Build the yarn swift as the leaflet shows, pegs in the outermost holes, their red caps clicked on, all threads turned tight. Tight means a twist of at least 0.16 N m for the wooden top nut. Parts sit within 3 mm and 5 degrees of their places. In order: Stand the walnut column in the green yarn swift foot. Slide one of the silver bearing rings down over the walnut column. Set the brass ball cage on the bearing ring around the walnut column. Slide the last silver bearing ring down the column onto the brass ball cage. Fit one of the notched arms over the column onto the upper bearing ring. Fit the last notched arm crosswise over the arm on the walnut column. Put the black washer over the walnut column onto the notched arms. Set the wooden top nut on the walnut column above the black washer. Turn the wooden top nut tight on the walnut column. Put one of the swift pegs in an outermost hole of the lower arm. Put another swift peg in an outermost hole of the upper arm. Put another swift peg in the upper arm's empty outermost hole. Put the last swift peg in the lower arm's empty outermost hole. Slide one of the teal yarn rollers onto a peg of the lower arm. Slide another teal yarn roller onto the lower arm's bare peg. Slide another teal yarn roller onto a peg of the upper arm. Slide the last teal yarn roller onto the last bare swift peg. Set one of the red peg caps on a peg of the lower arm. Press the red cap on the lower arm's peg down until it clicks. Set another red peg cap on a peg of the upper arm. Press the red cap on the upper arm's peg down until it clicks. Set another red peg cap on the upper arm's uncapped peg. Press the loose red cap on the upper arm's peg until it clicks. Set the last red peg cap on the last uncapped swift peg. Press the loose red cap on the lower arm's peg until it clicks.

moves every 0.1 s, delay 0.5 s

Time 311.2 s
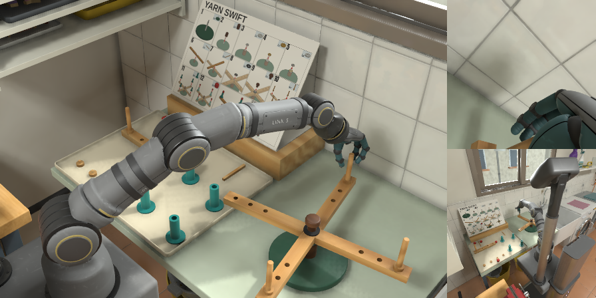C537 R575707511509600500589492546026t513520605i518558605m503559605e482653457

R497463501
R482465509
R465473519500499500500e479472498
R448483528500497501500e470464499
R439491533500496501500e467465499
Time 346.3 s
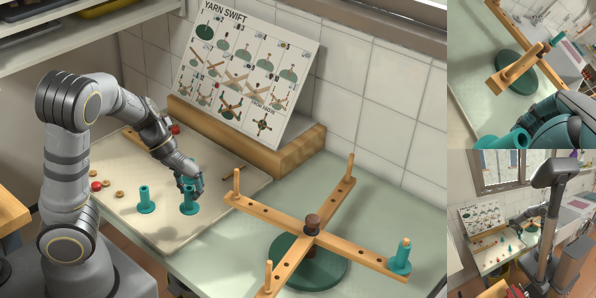C537 R484712495500600500587501451016t513524604i517554605m503551605e440623443

R540438510500498500500
R538436505500498500500
R535435498500498499500
R532435490500498499500t500514496m500496498
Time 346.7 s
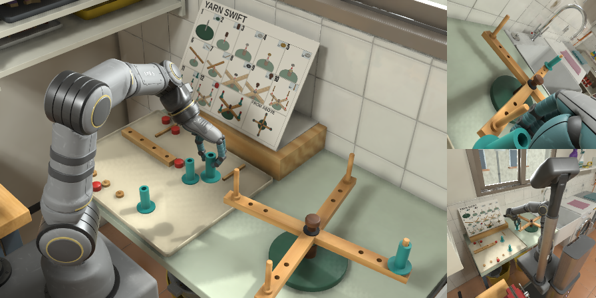C537 R497695503500600500588500453016t513524604i517554605m503551605e446624443

R523441476
R514452464500498500500
R502482458500498499500
R493515460500497499500
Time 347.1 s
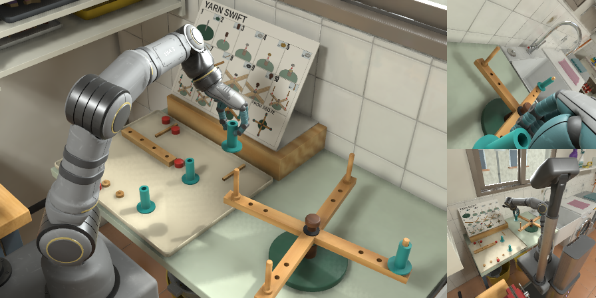C537 R509675506499600500589501455016t513524604i517554605m503551605e452626444

R490544470
R492557480
R496554489
R499543494
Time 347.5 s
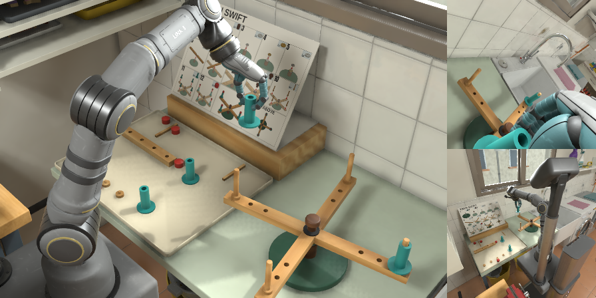C537 R516658499500600500590500457016t513524604i517554605m503551605e448625442

R499527497
hold
hold
hold
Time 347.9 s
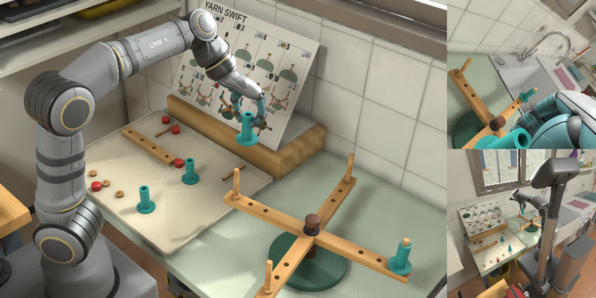C537 R513669490501600500591499459016t512524604i517554605m503551605e433622442

R501500500
hold
R501501501
R497506505501500500500
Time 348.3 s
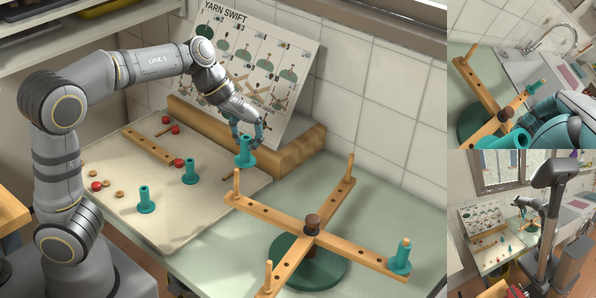C537 R513678489501600500591499459016t512524604i517554605m503551605e433622442

R494511509
R490517513
R489519515501500499500
R491517513
R493514510
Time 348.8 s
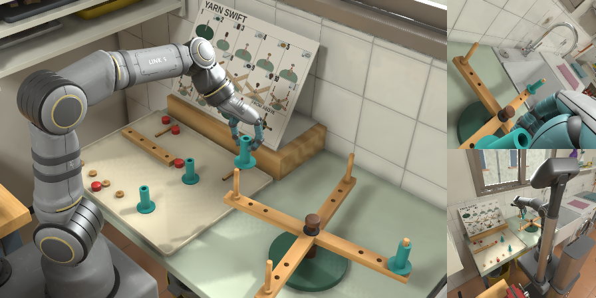C537 R513679490501600500591499459016t512524604i517554605m503552605e433622442

R497510505501500500500
R499509502
R500508501
R501509500
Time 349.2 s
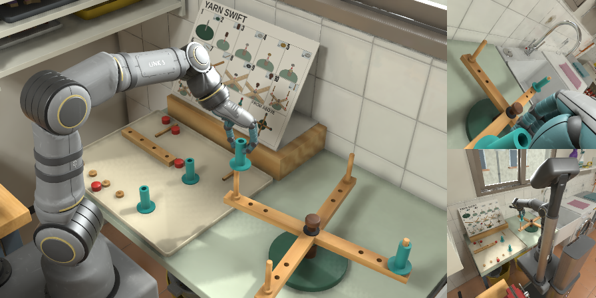C537 R510684494502600501591499459016t512524604i517554605m503551605e435622442

R501510500
R501511500
R500509500
hold
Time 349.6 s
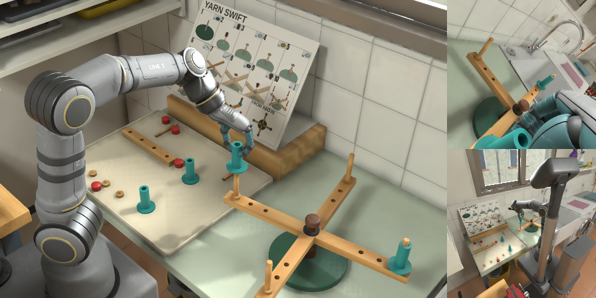C537 R509687495502600502591499459016t512524604i517554605m503551605e436622442

hold
hold
hold
R501509499
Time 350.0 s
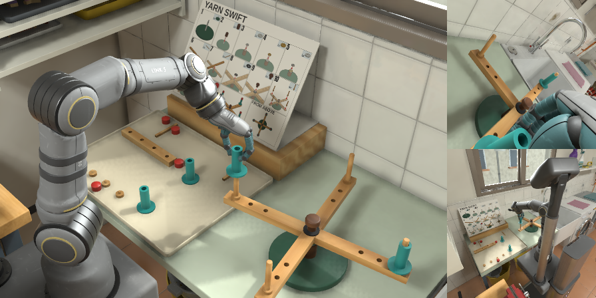C537 R509690495502600502591499459016t512524604i517554605m503552605e438622442

R501520499500500499500e511501497
R501533499e521503496
R501540499e528505495
R501539499e529506496
R501533500t500510497i500492497m501497499
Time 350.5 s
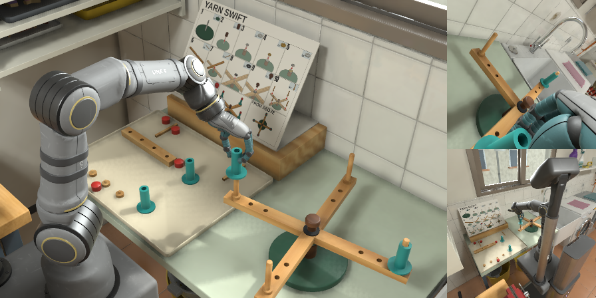C537 R508691495502600502591499459016t512524604i517554605m503551605e438622441

R501522500t500504499i500497499m500499500
Rt500499500i500501500m500501500
Rt500499500i500502500
Rt500499500i500502500m500502500
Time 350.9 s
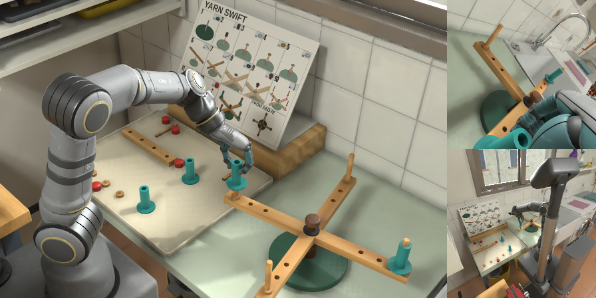C537 R509702495502600502591499459016t512524604i517554605m503552605e445624440

Rt500498500i500502500m500503500
Rt500495500i500505500m500507500
Rt500492500i500508500m500510500
hold
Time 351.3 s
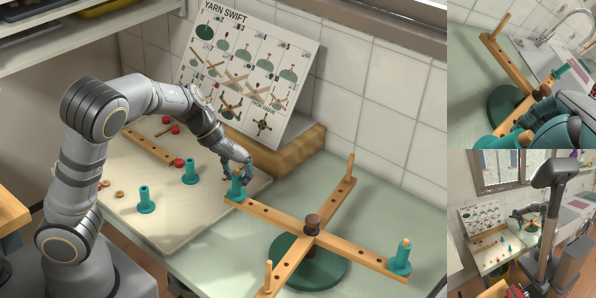C537 R509707495503600502591499459019t512522605i518555605m503553605e450625440

Rt500496500
hold
hold
hold
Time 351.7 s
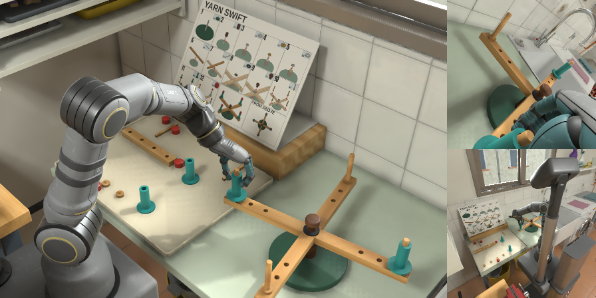C537 R509707495503600502591499459028t512518605i518560605m503559605e450625440

Rt501500500
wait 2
R500493500
R500484500
R501472500
R499464502500499500500i500501500m500501500
R492465516500497500500
R483472534500494501500
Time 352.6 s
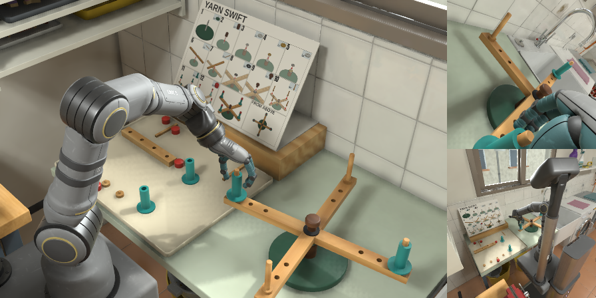C537 R509707495503600502591499459037t513514604i518564605m503564605e450625440

R474490550500491501500
R469507558499489501500e543514514
R466522560499488501500e547520524
R464531560499488501500e545524532
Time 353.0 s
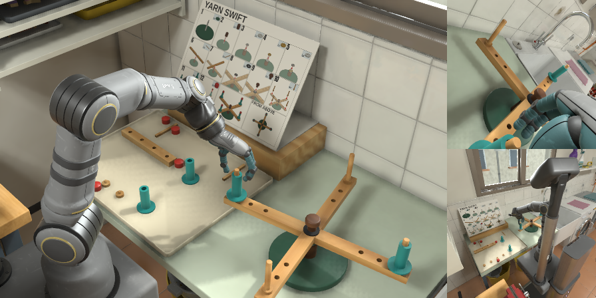C537 R509699495503600502591499459037t513514604i518564605m503564605e443623441

R463537558499487501500e536526540
R462541556500487501500e528528544
R463543552500488501500e521529545
R465544546500489500500e515530544
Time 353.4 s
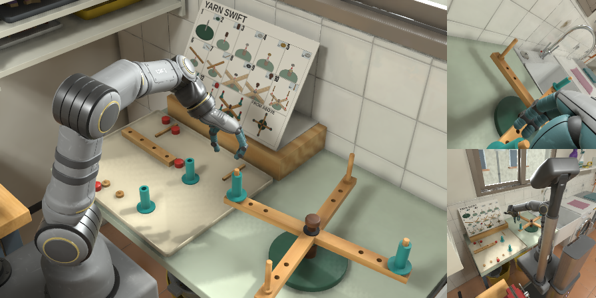C537 R501696509502600502595499468038t513514604i518565605m503565605e452626444

R471539536500491500500
R479533526500494500500
R488521514500496500500
hold
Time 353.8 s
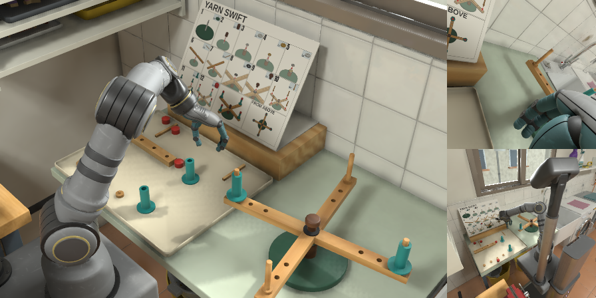C537 R489707527500600501598500481038t513514604i518565605m503565605e463634457

hold
hold
R500500500
hold
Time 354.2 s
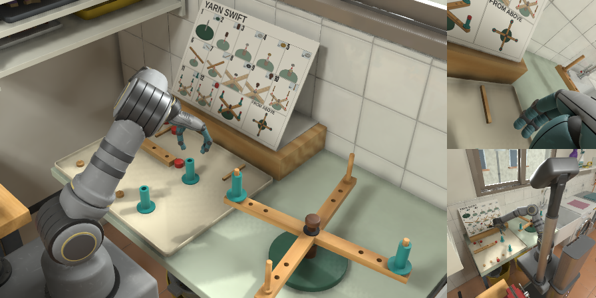C537 R481719538500600500599500490038t513514604i518565605m503565605e465642467

R500501500
R499508500
R499516500
R498525500500501501500
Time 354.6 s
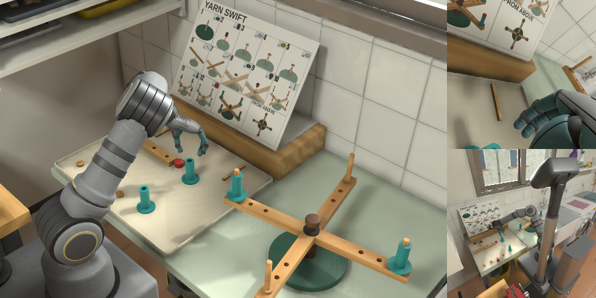C537 R479721539500600500600500491038t513514604i518565605m503565605e465642468

R499529500t500503500i500497500m500497500
R500527500t500505500i500495500m500495500
R500522500t500505500m500495500
R500514500t500505500i500495500m500494500
Rt500504500i500495500m500494500
Rt500504500i500495500m500494500
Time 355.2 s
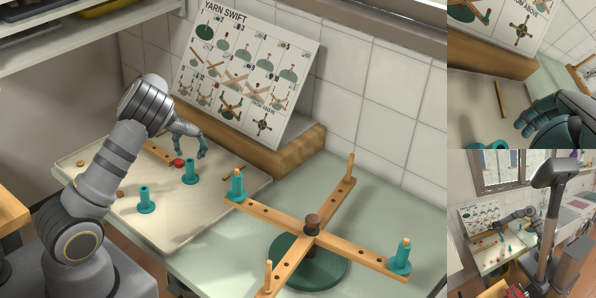C537 R479726539500600500600500491038t513514604i518565605m503565605e466645470

R501501499t500504500i500495500m500494500
R501500499t500504500i500495500m500494500
Rt499500500i500495500m500496500
Rt500501499i500499499m500499499
